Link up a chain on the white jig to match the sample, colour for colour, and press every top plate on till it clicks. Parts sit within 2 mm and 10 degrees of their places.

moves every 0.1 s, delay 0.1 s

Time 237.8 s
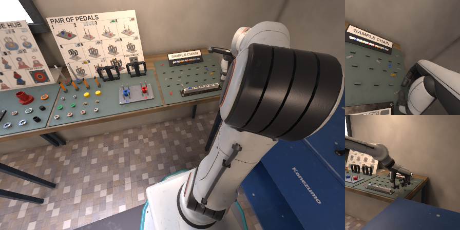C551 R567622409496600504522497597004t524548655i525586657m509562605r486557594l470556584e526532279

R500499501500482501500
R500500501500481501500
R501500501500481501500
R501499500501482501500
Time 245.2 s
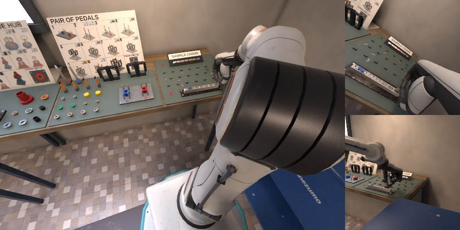C551 R558620395502600503485497599000t524556654i527574657m509562599r486557589l471555580e521531268

R498505499
R499503499
hold
hold
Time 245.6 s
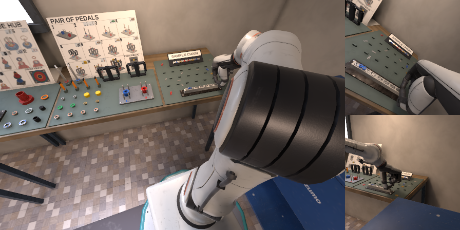C551 R558621395505600504485496599000t524556654i527574657m509562599r486557589l471555580e521531267

R498502498500498499500
R498501497500496498500
R498501497500494498500
R498501498500493498500
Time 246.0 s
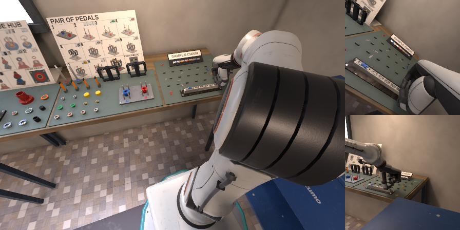C551 R558621394507600505479497598000t524556654i527574657m509562599r486557589l471555580e521531267

hold
R498501499500500500500
R497501500500505500500
R497501500500507500500
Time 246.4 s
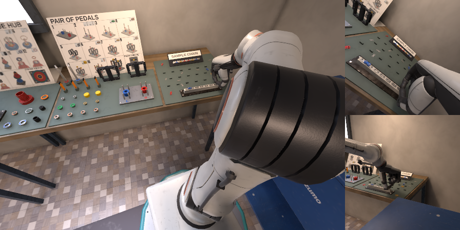C551 R557621394508600505479497598000t524556654i527574657m509562599r486557589l471555580e521531267

R496501500500503501500
R496500500500498502500
R497501500499495503500
R498502500499494504500
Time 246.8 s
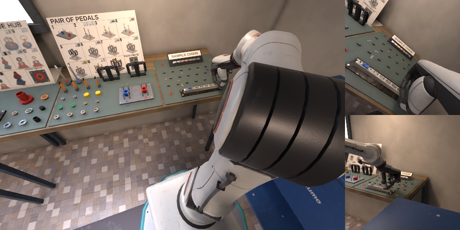C551 R557621395505600504478497598000t523556654i527574657m509562599r486557589l471555580e521531268

R499502499499500503500
R499501497500506503500
R499501497500509502500l500499499
R499501498499508502500
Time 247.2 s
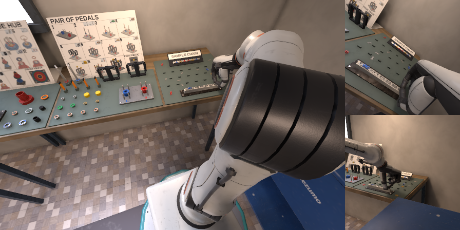C551 R557621394500600504484496599000t524556654i527575657m509562599r486557589l470555579e521531267

R499502499499501504500
R499502501499495505500i501497498l500500499
R500502501499495504500
hold
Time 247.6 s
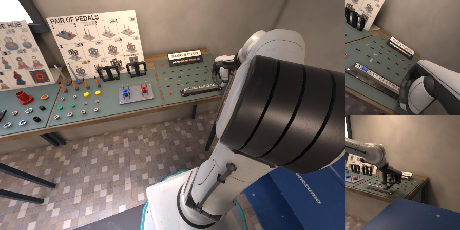C551 R557622394494600502482497598000t524556654i527575657m509562599r486557588l470554578e523531271

R499501500500500500500
hold
Rt500503499i500498499
Rt500501500i500499500
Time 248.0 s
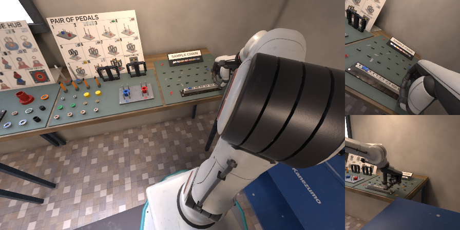C551 R557622394494600502482497598000t524556654i528575657m509562599r486557588l470554578e523531271

Rt500499500i500501500
Rt500498500i500502500
Rt500497500i500503500
Rt500496500i499505500m500500501r500500501l500500501
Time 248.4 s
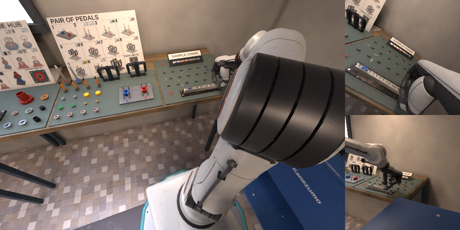C551 R557622394494600502482497598000t524554654i527576657m509562599r486557588l470554578e523531271

Rt500494500i499507500m500500502r500500502l500500502
Rt501497500i499506500m500500504r500500503l500501504
Ri499503500r500500503l501501504
Rm500500503r500500503l501500502
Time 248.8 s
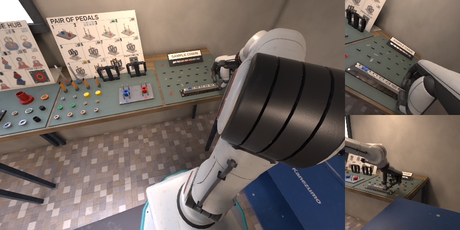C551 R557622394494600502482497598002t524550654i526584657m509562603r486557592l470555582e523531271

Rm500500502l500500502
Rm500500502
R499499499
R500494500l501501501
R501488501
R504487502
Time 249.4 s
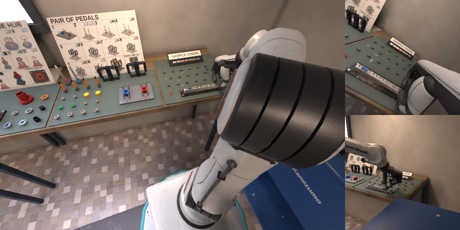C551 R557620395494600502482497598001t525550654i526584657m509561605r486557593l470555584e523531271

R507489504
R506494503
hold
hold
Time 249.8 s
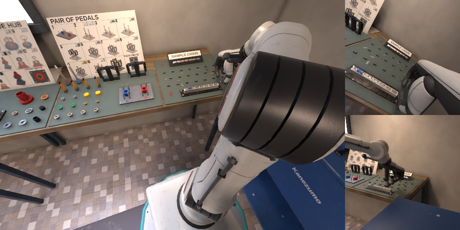C551 R560616396494600502482497598001t525550654i526584657m509561605r486557593l470556585e523531272

hold
R498500500
R500500500t500498500i500501499
R511500498
R524501496500499500500
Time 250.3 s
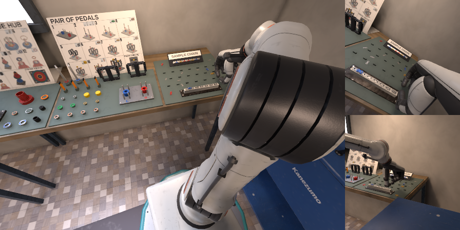C551 R560616396494600502481497598002t525549654i526584656m509562605r486557593l470556585e524531272

R532504496500497500500
R535507496500497500500
R528512497500498500500
R517515498
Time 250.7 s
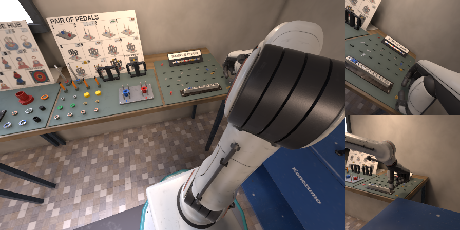C551 R574618394494600502478496598004t525548654i526585656m509562605r486557593l470556585e529532279

R506510499
R501504499500500499500
R499500499
hold
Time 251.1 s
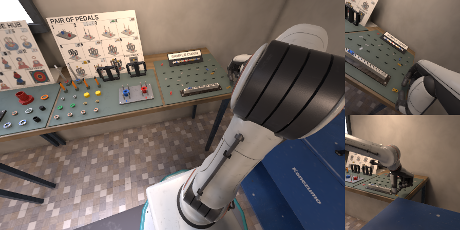C551 R578621394494600502477497597004t525548654i526585656m509562605r486557593l470556585e530532280

hold
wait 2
R498501500
hold
hold
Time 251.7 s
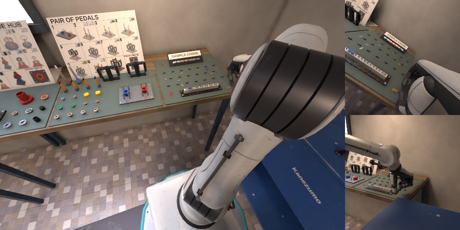C551 R577621394494600502477497597004t525548654i526585656m509562605r486557593l470556585e530532280

hold
R495504499
R491507499
R490511499
R492513499
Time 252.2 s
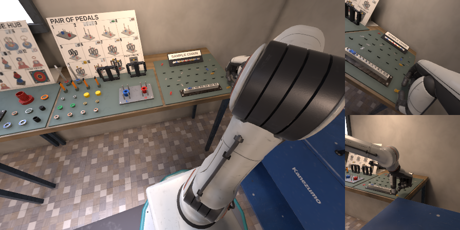C551 R575624394494600502477497597004t525548654i526585656m509562605r486557593l470556585e529532279

R494513499
R496511499
R498508499
R499506499
